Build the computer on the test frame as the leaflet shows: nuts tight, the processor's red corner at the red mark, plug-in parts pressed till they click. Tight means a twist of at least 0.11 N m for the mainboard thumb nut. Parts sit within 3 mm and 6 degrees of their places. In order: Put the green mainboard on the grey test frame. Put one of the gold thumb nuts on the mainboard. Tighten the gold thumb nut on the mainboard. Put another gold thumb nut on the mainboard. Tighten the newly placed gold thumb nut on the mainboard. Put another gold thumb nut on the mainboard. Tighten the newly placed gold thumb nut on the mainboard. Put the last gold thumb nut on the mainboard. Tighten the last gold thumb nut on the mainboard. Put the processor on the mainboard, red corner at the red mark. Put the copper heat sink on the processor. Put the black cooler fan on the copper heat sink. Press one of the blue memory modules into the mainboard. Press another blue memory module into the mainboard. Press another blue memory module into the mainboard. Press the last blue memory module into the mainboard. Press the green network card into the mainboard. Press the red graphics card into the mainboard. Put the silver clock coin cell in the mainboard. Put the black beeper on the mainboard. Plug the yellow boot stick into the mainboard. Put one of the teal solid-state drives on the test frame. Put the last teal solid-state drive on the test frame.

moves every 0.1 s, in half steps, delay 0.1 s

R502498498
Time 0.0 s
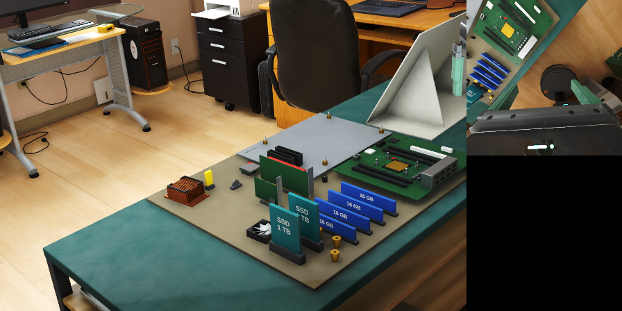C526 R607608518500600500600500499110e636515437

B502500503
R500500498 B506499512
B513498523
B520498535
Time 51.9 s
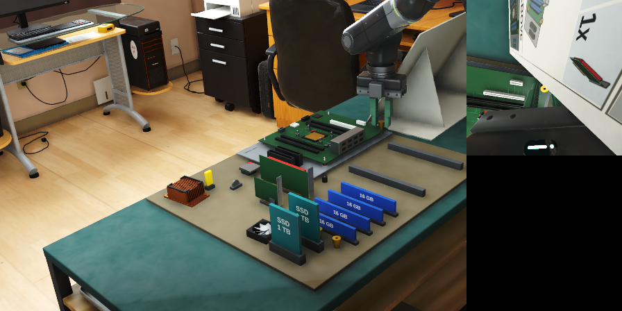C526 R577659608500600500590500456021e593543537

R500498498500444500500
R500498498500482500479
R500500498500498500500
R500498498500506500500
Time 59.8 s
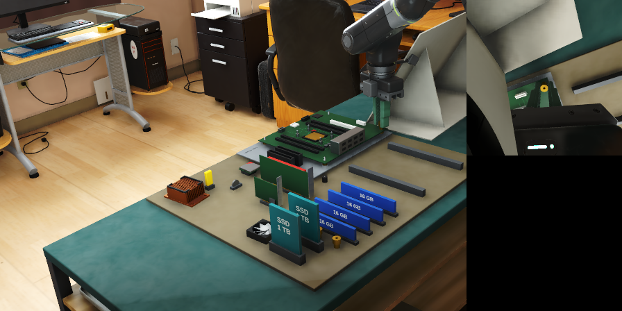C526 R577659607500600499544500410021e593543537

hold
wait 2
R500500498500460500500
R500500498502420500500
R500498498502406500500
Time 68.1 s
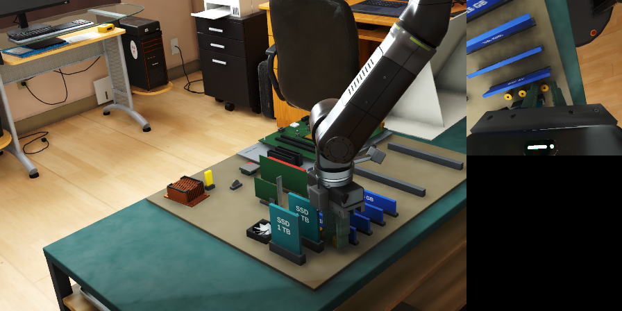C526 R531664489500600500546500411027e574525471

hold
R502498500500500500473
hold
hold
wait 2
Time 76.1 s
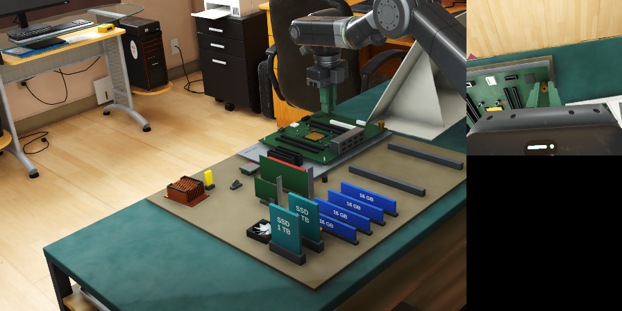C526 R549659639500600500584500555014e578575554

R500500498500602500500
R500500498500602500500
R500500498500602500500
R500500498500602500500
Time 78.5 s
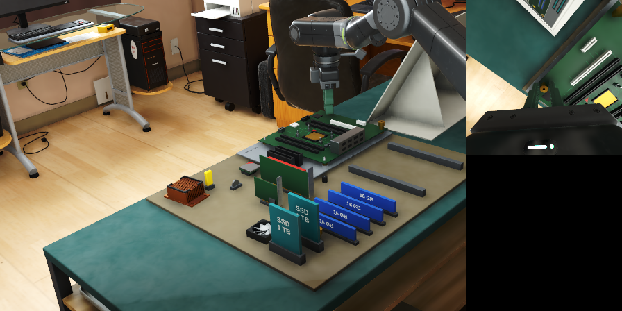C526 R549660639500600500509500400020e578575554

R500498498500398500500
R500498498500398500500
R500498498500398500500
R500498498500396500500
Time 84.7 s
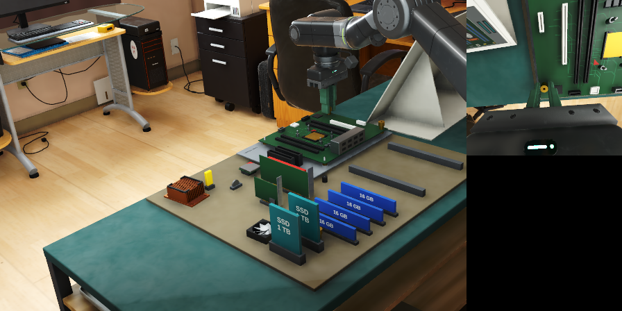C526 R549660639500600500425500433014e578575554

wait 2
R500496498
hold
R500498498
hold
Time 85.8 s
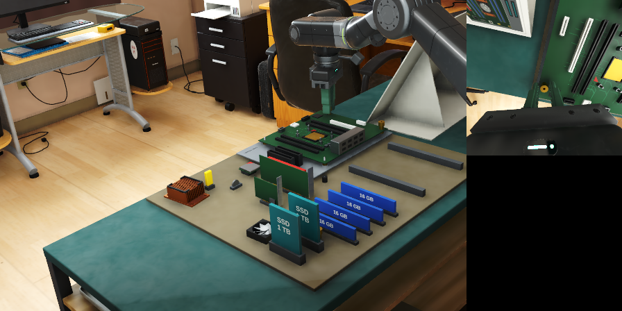C526 R549659639500600500461500408020e578575554

R501498496500398500500
R501498496500398500500
R500498498500396500500
R500498498500396500500
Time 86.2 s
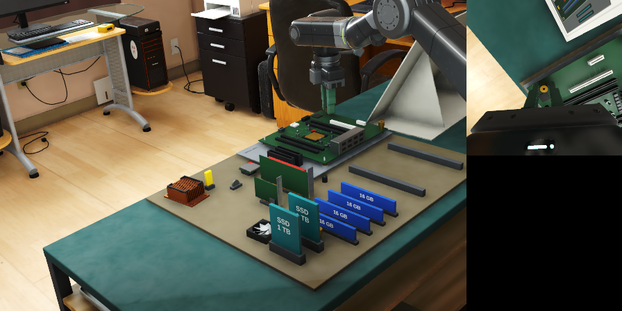C526 R549659639500600500537500407020e578575554

R500498498500398500500
R500498498500398500500
R500498498500398500500
R500498498500398500500
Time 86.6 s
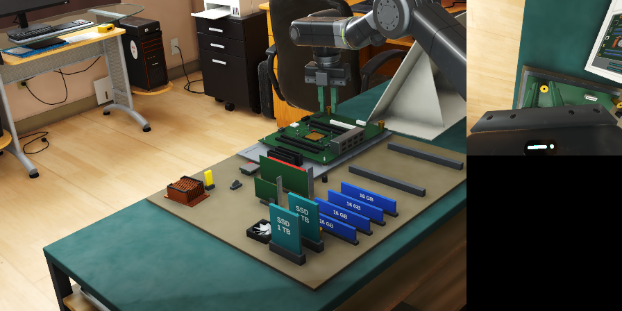C526 R549660639500600500592500461020e578575554

R501498496500398500500
R501498496500398500500
R500498498500396500500
R500498498500396500500
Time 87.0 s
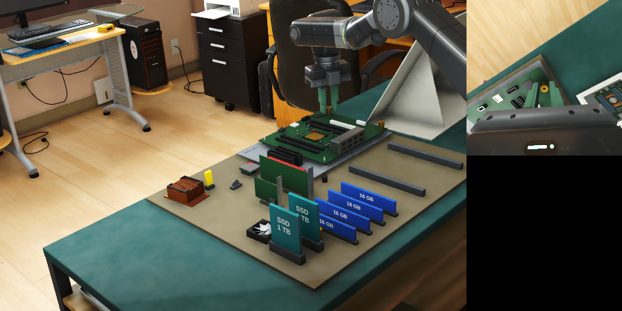C526 R549660639500600500593500537020e578575554

R500498498500398500500
R500496498500398500500
R500498498500398500500
R500498498500398500500
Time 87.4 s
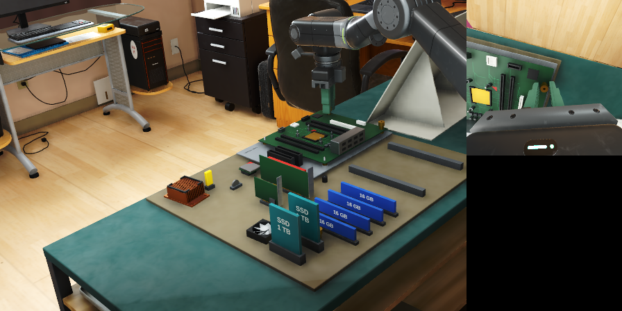C526 R549659639500600500539500592020e578575554

R501498496500398500500
R501498496500396500500
R500498498500396500500
R500498498502398500500
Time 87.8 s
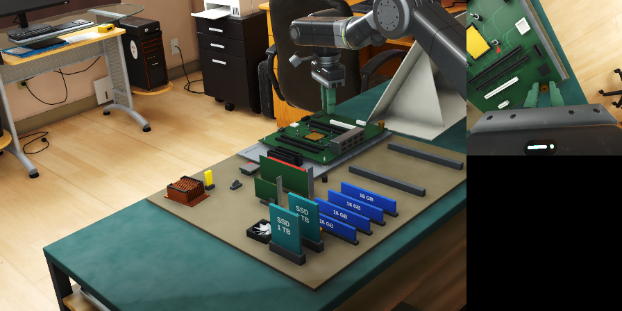C526 R549659639500600500463500593020e578575554

R500498498502398500500
R500498498500398500500
R500498498500398500500
R500498498500404500500
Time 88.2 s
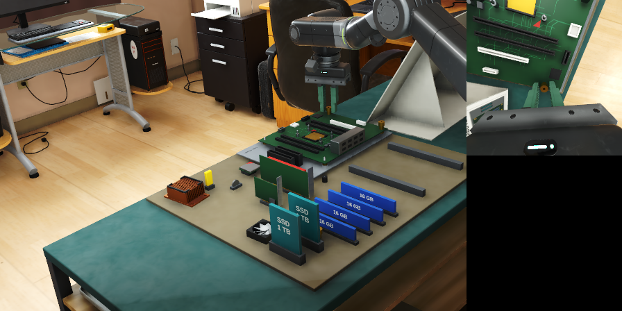C526 R549660639500600500408500540020e578575554

R501498496500442500500
R501498496500482500479
hold
R500498498500498500500
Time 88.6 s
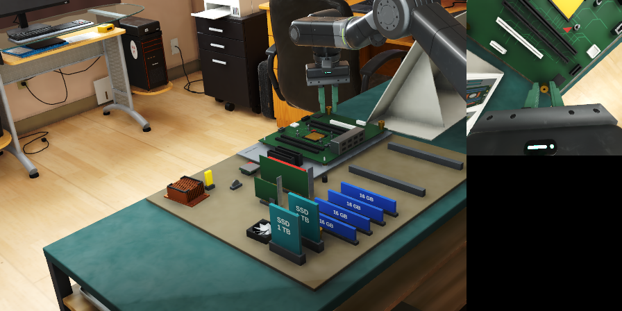C526 R549660639500600500400500505020e578575554

hold
hold
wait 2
R500498498502544500500
R500498498502588500500
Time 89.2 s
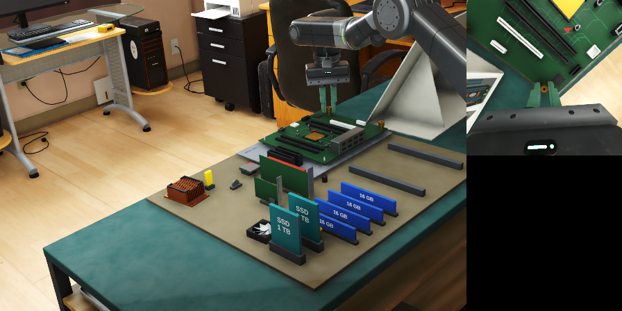C526 R549659639500600500400500504014e578575554

R500498498500602500500
R500498498500602500500
R500498498500602500500
R500498498500602500500
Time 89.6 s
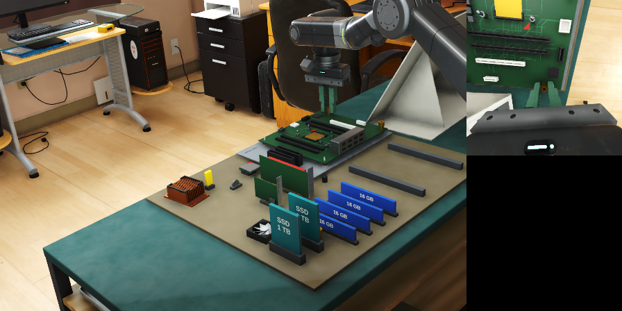C526 R549659639500600500427500569014e578575554

R502498498500604500500
R502498498500604500500
R502498498500602500500
R500498498500602500500
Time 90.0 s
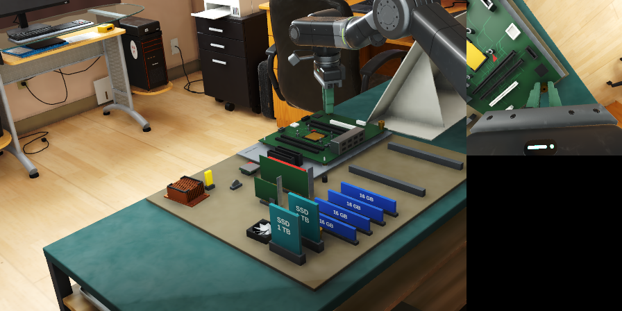C526 R549660639500600500498500600014e578575554

R501498496500602500500
R501498496500602500500
R501498496500604500500
R503498496500604500500
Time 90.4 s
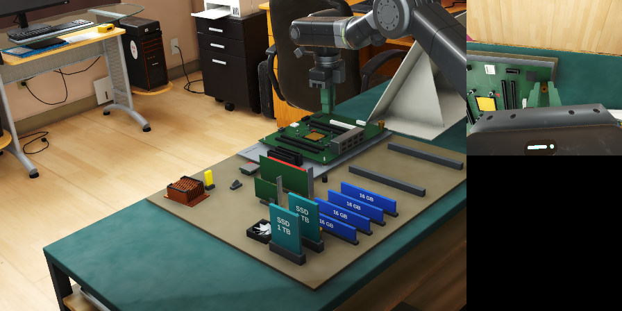C526 R549660639500600500569500573014e578575554

R501498496500602500500
R501498496500602500500
R501498496500602500500
R501498496500602500500
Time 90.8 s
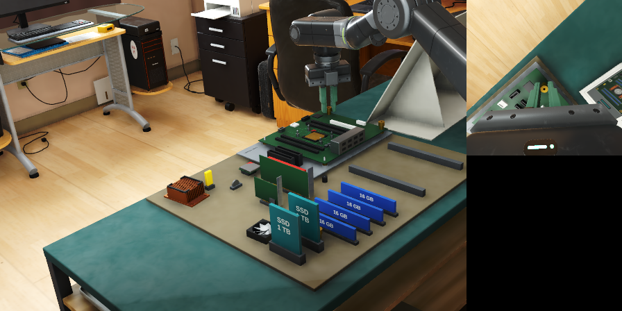C526 R549660639500600500600500503014e578575554

R501498496500604500500
R501498496500604500500
R501498496500602500500
R501498496500602500500
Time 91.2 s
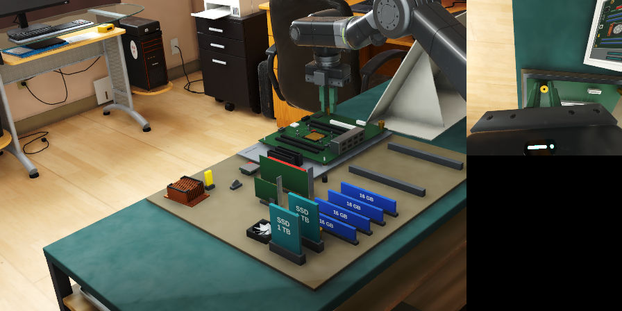C526 R549660639500600500572500431014e578575554

R501498496500602500500
R500498498500602500500
R500498498500602500500
R500498498500604500500
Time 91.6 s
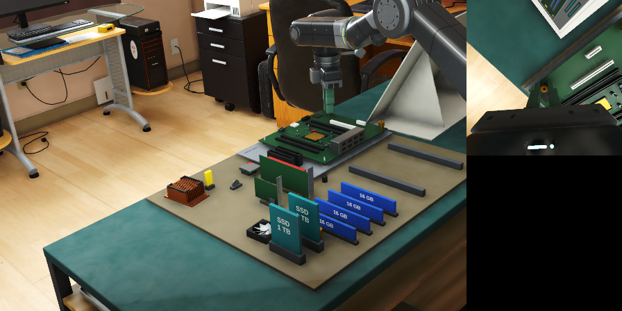C526 R549660639500600500503500400014e578575554

R500498498500604500500
R500498498500596500500
R500498498500560500500
R500498498500522500510
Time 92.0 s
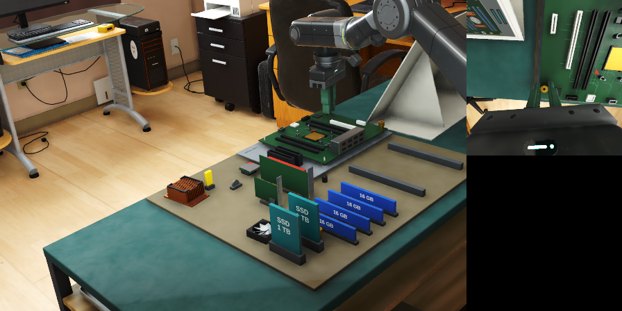C526 R549660639500600500433500426014e578575554

R500498498500504500507
R500498498500498500500
hold
hold
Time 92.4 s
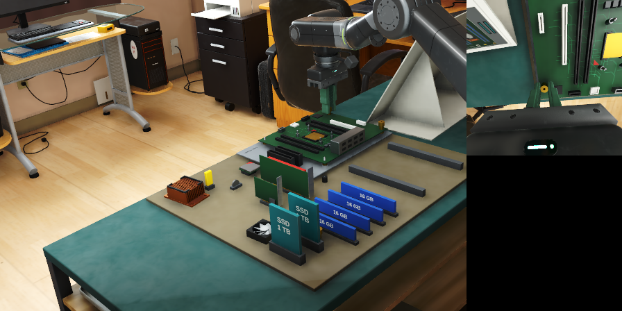C526 R549660639500600500426500433014e578575554

hold
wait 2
R500498498500456500500
R500496498500412500500
R501498496500398500500
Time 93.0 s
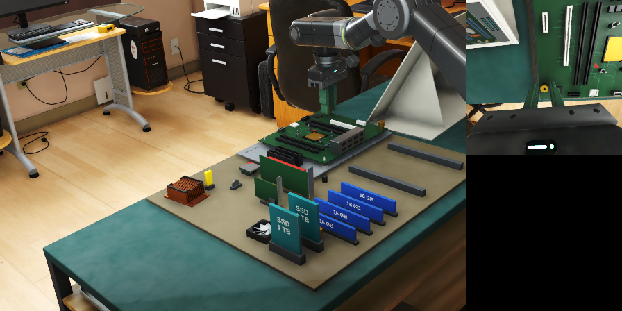C526 R549660639500600500436500423021e578575555

R501498496500398502500
R500498498500398502500
R500498498502398500500
R500498498502398500500
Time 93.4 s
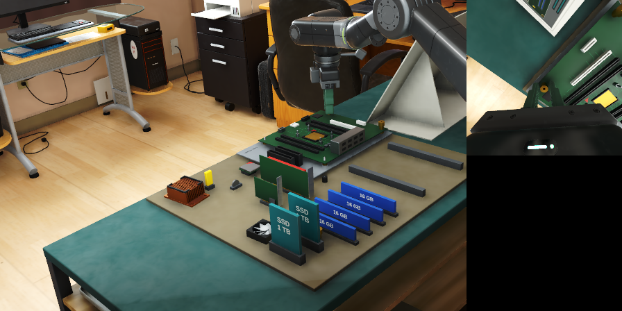C526 R549660639500600500508500400021e578575555

R500496498500396500500
R500498498500396500500
R500498498500398500500
R501498496500398500500
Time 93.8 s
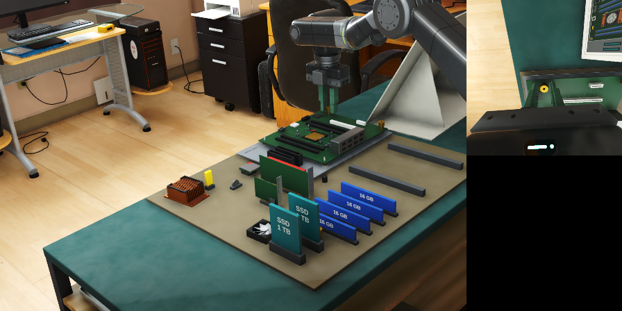C526 R549660639500600500577500436021e578575554

R500498498500398500500
R500498498500398500500
R500498498500398500500
R501498496500396500500
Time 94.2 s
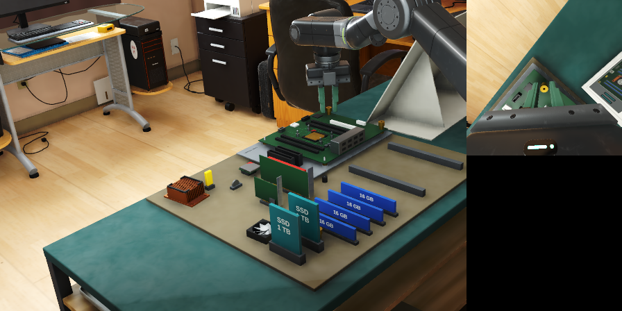C526 R549660639500600500600500508021e578575555

R501498496500396500500
R500498498500398500500
R500498498502398500500
R500498498502398500500
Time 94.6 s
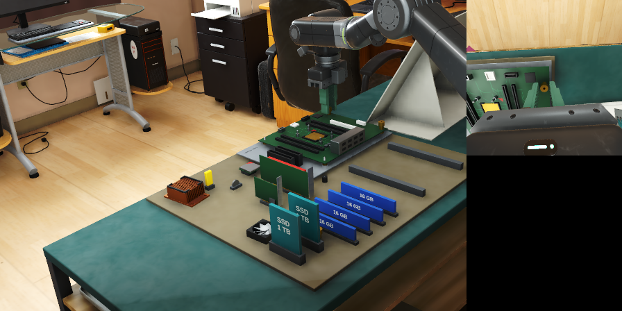C526 R549660639500600499564500577021e578575555

R500496498500398500500
R500498498500398500500
R500498498500398500500
R501498496500396500500
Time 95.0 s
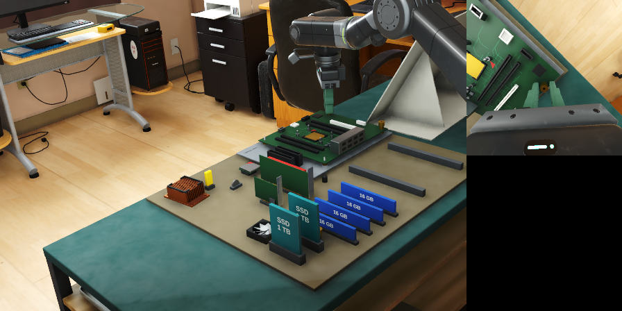C526 R549660639500600500492500600021e578575555

R500498498500396500500
R500498498502398500500
R500498498502398500500
R501498496500398500500
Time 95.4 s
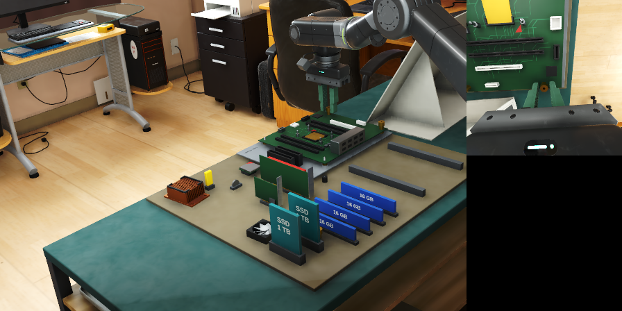C526 R549660639500600500424500564021e578575554

R500498498500404500500
R500498498500442500500
R500498498500482500479
hold
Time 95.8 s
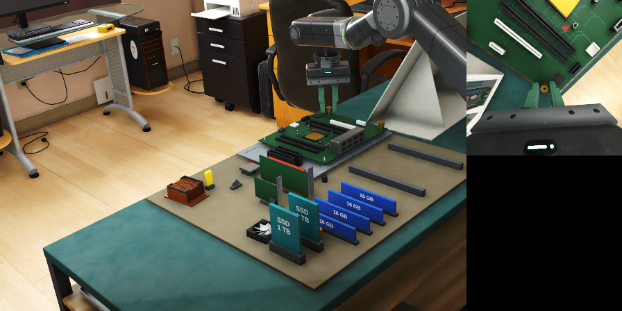C526 R549660639500600500400500506021e578575554

R500498498500506500500
R501498496500544500500
R501498496500586500500
R501498496500604500500
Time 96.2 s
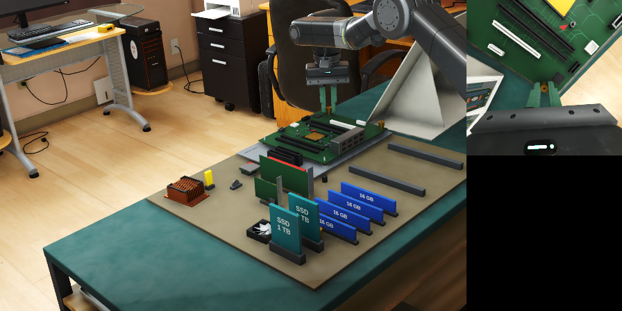C526 R549660639500600500402500519015e578575555

R501498496500608500500
R501498496500608500500
R501498496500606500500
R500498498500606500500
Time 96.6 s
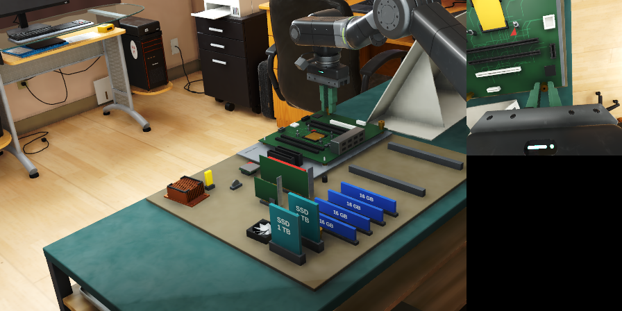C526 R549660639500600500446500584014e578575554

R500498498500608500500
R500498498500608500500
R500498498500606500500
R500498498500606500500
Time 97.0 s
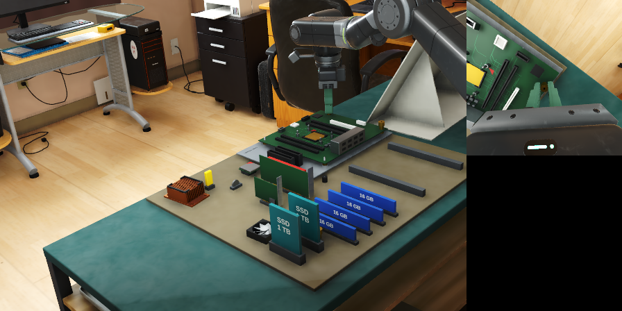C526 R549660639500600500524500597014e578575554

R500498498500608500500
R500498498500608500500
R500498498500606500500
R500498498500606500500
